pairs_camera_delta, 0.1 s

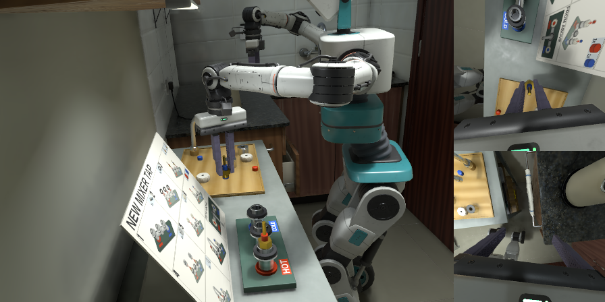R 122 -305 1523, 9 92 37, 20 -38 90, 128. L -5 51 995, 8 92 38, -92 21 -32, 23. Base. Camera 1367, -9 -92 -37

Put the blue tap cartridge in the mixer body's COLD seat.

R: position x=+0 y=+0 z=+0 rotation rx=+0.1 ry=+0.0 rz=+0.0 | L: position x=+23 y=+9 z=-49 rotation rx=-0.9 ry=-5.4 rz=-2.5 grip=-8 | base forward=+0 left=+0 turn_left=+0.0
